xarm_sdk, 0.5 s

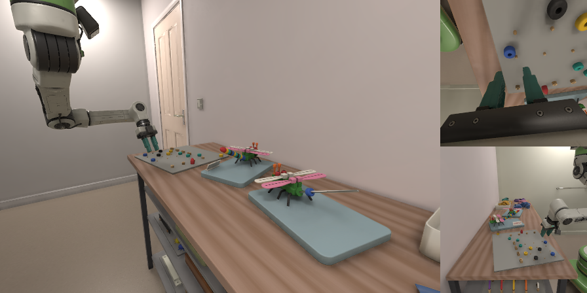R 706 147 77, 1 -46 -89, 100 2 0, 33. Base. Camera 153 -771 325, 75 62 -23, 64 -77 -1
arm.set_servo_cartesian([706.0, 146.6, 77.1, 179.8, 27.4, 91.3])
arm.set_gripper_position(302)
base.move(0.0, 0.0, 0.0)

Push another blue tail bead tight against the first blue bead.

arm.set_servo_cartesian([704.2, 147.6, 74.7, 180.1, 28.0, 91.6])
base.move(0.0, 0.1, 0.0)
